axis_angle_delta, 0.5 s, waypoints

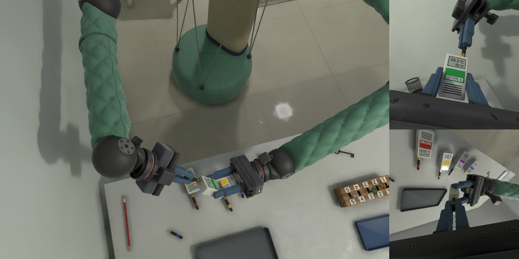R 776 480 242, -38 59 -72, -92 -16 36, 7. L 742 544 187, 85 -51 14, -40 -80 -44, 44. Camera 845 559 923, -25 -21 -95, -65 76 0

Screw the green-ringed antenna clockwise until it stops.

right position: -0.1 0.0 0.0; rotation: -0.38 0.59 -0.71 63.1; gripper: 0.0
left position: 0.0 0.0 0.0; rotation: 0.18 -0.95 0.26 0.1; gripper: 3.4
